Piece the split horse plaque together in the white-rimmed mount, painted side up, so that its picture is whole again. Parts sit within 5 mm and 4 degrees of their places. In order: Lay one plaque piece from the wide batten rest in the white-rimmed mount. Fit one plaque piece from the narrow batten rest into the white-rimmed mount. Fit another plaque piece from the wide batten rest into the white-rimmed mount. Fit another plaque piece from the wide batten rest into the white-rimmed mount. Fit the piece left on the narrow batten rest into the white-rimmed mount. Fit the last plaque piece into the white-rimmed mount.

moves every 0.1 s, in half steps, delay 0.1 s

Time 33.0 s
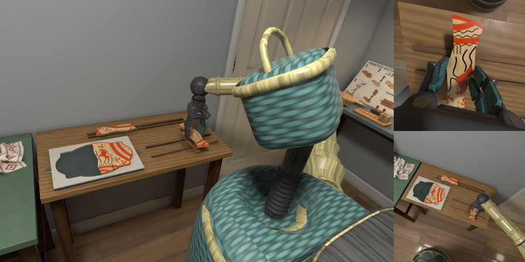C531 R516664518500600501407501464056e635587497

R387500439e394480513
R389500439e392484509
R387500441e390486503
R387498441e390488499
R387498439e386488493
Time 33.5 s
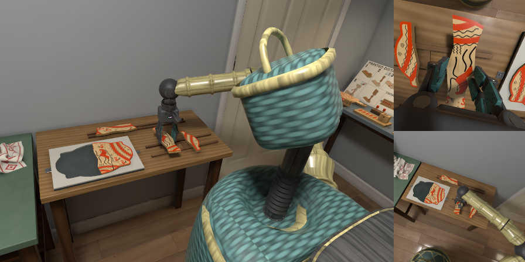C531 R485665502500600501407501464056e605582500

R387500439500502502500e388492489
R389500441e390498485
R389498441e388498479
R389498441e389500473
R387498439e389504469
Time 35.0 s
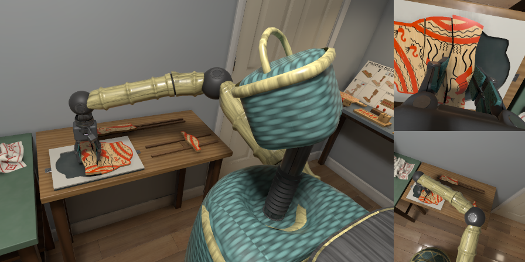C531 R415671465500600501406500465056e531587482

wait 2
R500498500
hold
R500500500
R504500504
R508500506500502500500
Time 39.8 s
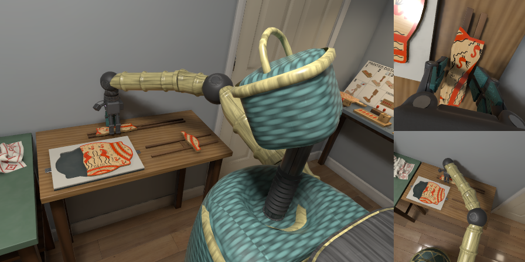C531 R422674526500600500452500588061e534593486

hold
hold
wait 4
R502502500
hold
hold
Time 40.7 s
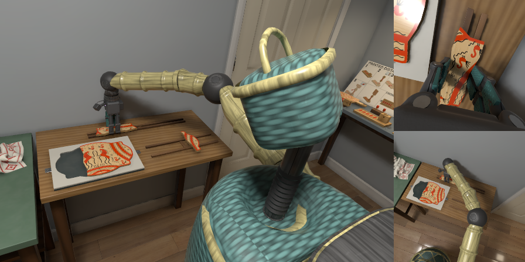C531 R422674526500600500452500588049e534593486

hold
R500492500
R500482500
R498468492500496500500
R494460480500488500500
R489462456500472500500e502482496
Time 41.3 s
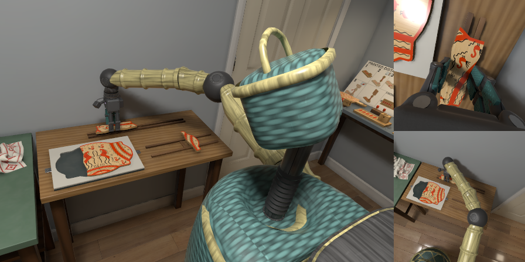C531 R422669525500600500450500587049e534591485

R482474430500454500500
R474488405500438498500
R469496385500426500500
R469500377500420500500e488494490
R471500375498418500500e482502490
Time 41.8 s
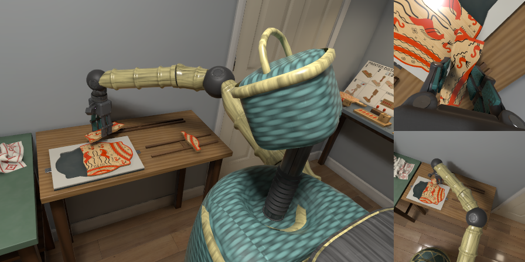C531 R416664501499600501412499548049e533585483

R469502377498420500500e476504485
R467500377498420500500e470504481
R471504383498424500500e468508481
R475510393498430500500e466512481
R480516419498448500500e472514485
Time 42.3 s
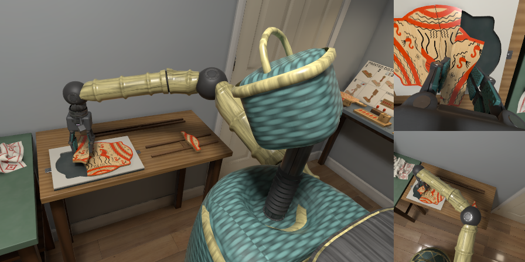C531 R407665468500600499403499475049e526586478

R487520446500464500500e482516492
R493522474500482500500
R498522492498494500500
R500518498
R500512500
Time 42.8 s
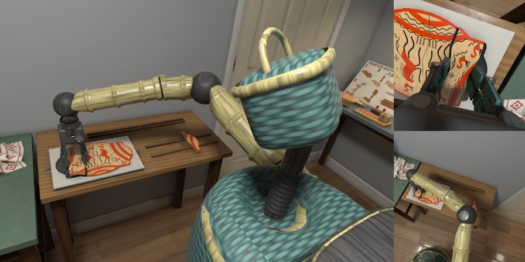C531 R404671458500600499412499453049e521590476

R500506500
hold
hold
hold
R506498502502500500500
R510500504
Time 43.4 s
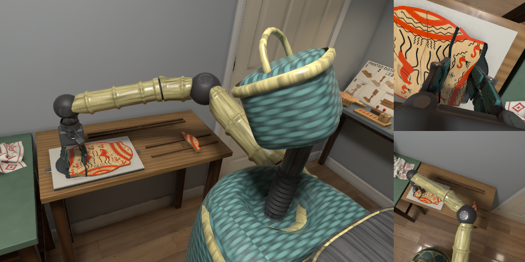C531 R404672458500600498412499453049e521591476

R506500502504500496500
R500502502504500492500
R498504498506500490500
R498504498506500490510
R500500500504500494508
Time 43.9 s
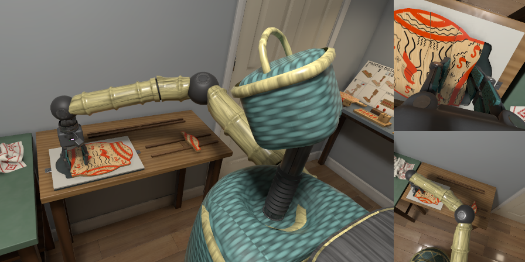C531 R406673458506600503412506453049e519590474

hold
hold
hold
hold
R500490500
R502480500
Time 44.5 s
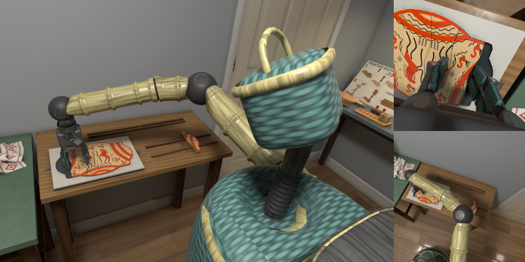C531 R405673458507600504412508453057e517589473

R506468504
R518464508e520484510
R541466523500498500500e543480527
R565474538500496500503e567476542
R591486552498496502500e591476554
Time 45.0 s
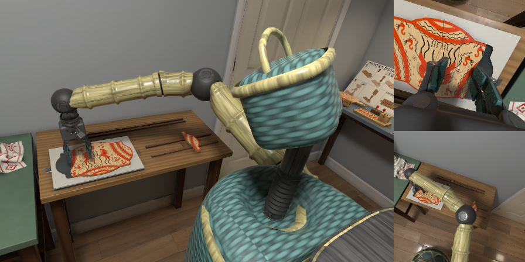C531 R410665461507600504412508453057e523585475

R609496561498496502506e609482563
R616500565498496502500e617486561
R616500565498496500500e619490555
R616500565498494500500e619496549
R618500567498494500500e623498543
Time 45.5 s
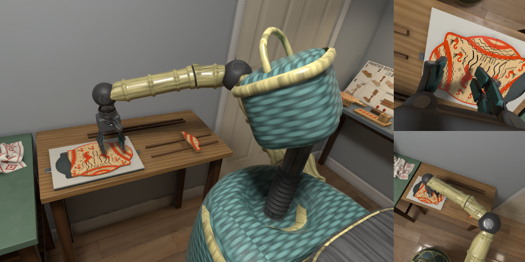C531 R439663476504600503414506449063e552580490

R618500567498496500500e625502537
R616500565498496500500e623504529
R616500567498494500500e625506523
R618500567498494500500e626510517
R618500567498496502500e626514511
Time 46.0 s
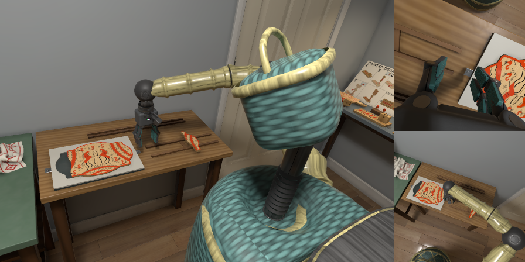C531 R471663494502600502417503444063e587580499

R616502565498496502500e622518505
R616504565498496500500e618522501
R614506565498496500500e614522495
R605512559498496500500e600526492
R589516548500496500500e580528492
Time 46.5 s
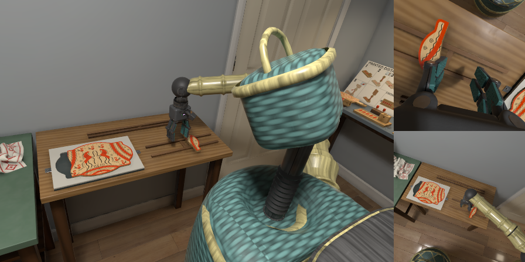C531 R503664512500600500419500441063e621586500

R561518533
R536516519500498500500
R516512508
R504508502
hold
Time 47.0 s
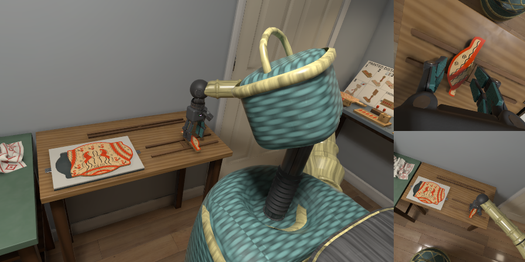C531 R519668520499600500421499439063e636591498

hold
hold
hold
R498510498500500498500
R498520498
R498522498
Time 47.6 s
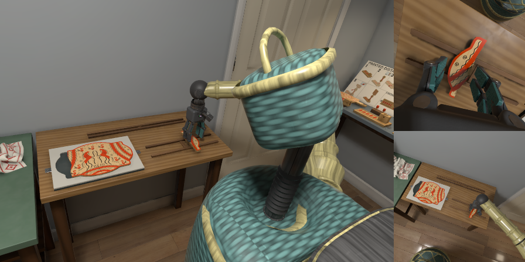C531 R519669520500600500421500439063e635591498

R500516498
hold
R498500500
R498498500500500500483
hold
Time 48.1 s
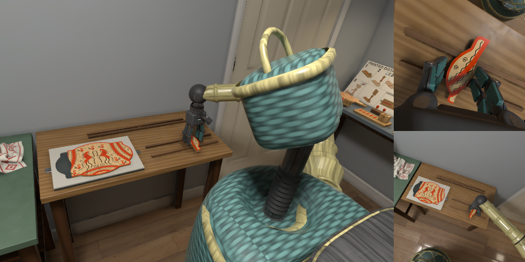C531 R518673520500600500421500439063e634592499

hold
hold
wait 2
R500492500
R498480498
R492468496500506500500e498492498
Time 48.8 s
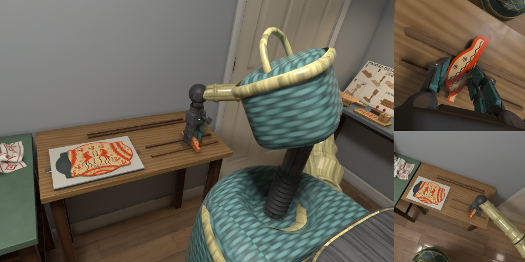C531 R518673520500600500421500439051e634591499

R482464490500512500500e488488500
R460470479500528500500e466478501
R435478466500546500500e440470505
R409486452500562500500e414466506
R393494443500574500500e396464504
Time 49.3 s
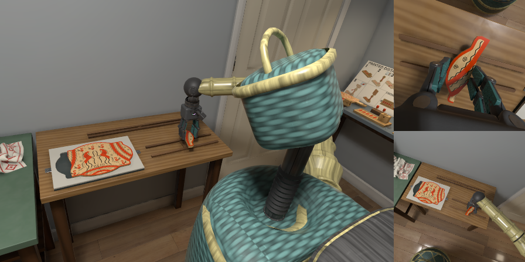C531 R510665515500600500410500457051e627586499

R387500439500580500500e386464499
R385500439502584500500e382464493
R385498439502584502500e382466487
R385498439500582502500e382468479
R385498441500582502500e381468473
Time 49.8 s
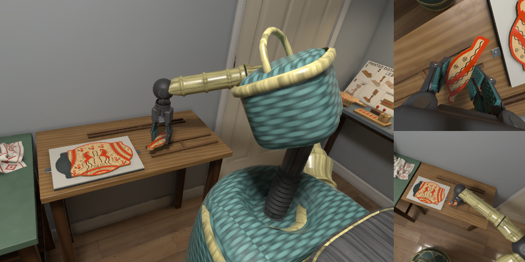C531 R479664500501600500405501531051e595576498

R385500439502582502500e379470465
R385498439502582502500e381472459
R387498439500584502500e381478453
R385498441500584502500e381480445
R385498439502582502500e381484437
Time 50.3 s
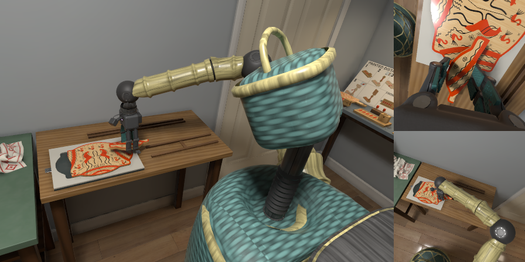C531 R448664484501600500455500589051e561569488

R385498439502582500500e384490433
R385498439500582502500e386494427
R385500441500582502500e390500423
R387500441502582502500e394508419
R393504443502578502500e400516420
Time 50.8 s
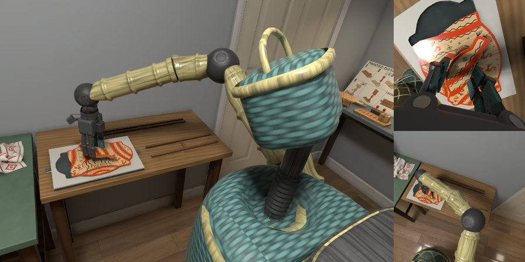C531 R416664467502600500531500595051e529567470

R403508448500570502500e412522426
R425514462500554502500e431526444
R451520475500536502500e455524463
R476522489500520502500e476518483
R492520498e492512498
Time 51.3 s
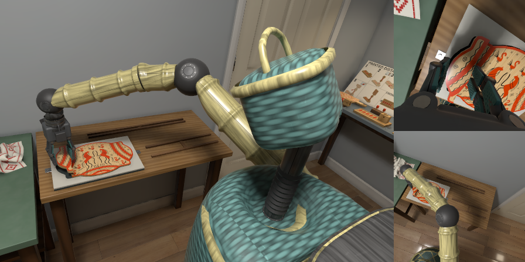C531 R393668455502600499578499563051e507573452

R500516502e498506504
R502514500e498506502
Re500502500
hold
R500498502
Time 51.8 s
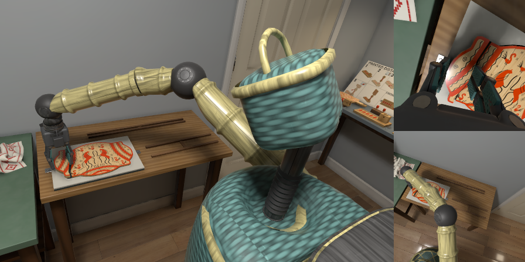C531 R392672455501600499580500560051e505575452

hold
hold
hold
R506500502502502502500
R510504502
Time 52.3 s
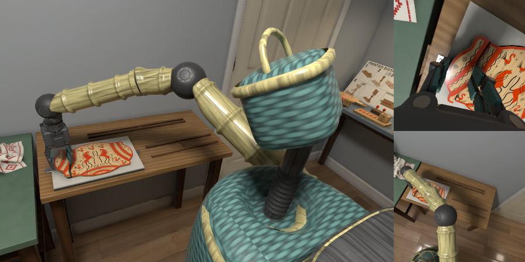C531 R392672455501600499580500560051e505575452

R508504502502500498500
R502504500504500492500
R498504498504500490500
R498502496504500492510
R498500500504500496508
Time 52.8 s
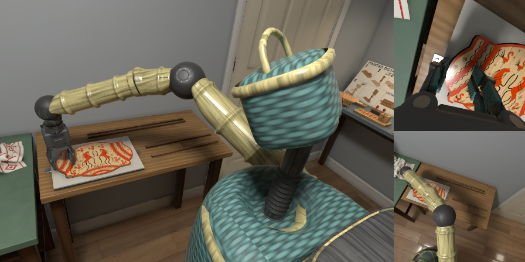C531 R393673455504600502580496560051e504575450

R500500500502500498500
hold
hold
hold
R500484500
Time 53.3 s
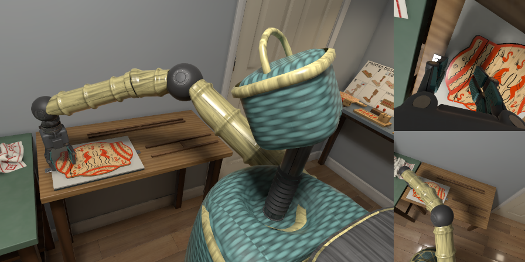C531 R393673455507600504580492560059e502575448

R500464498500500500527
R504438494498500502500e518472502
R506420490498500504540e526460505
R508414486498500506531e532452501
R511418478496500506500e534450497
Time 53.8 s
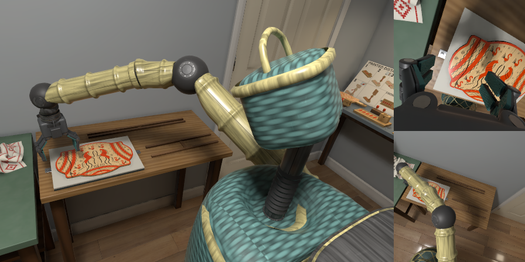C531 R394661454505600503580494560102e506569448

R511434478496500506500e530460501
R508454484496500506500
R504480492
R500494498
hold
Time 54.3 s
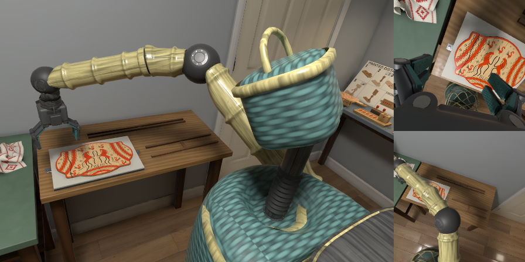C531 R396646450500600500580500560112e513560448

hold
hold
hold
hold
hold
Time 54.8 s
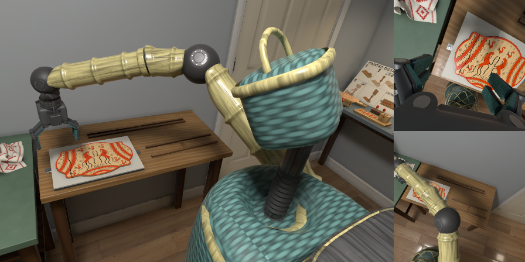C531 R396646450500600500580500560112e513560448

hold
hold
hold
hold
hold
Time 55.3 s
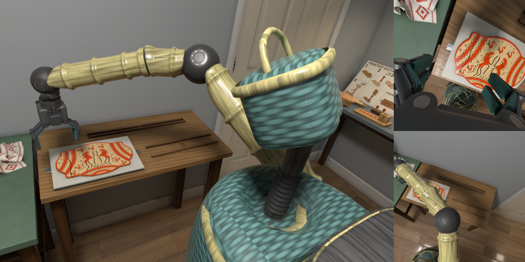C531 R396646450500600500580500560112e513560448

done
